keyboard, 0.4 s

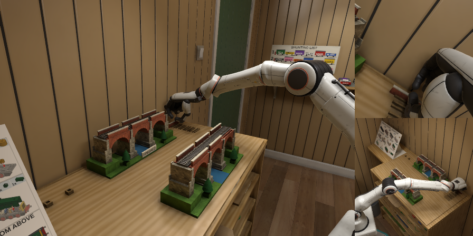R -10 377 1102, -28 94 17, -80 -33 51, 0, tips 24 52 154, 26 82 157, 9 62 105, -14 58 94, -30 56 85. Base. Camera 417, 1 32 95, 100 -2 0

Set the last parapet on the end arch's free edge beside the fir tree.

> d1 f16
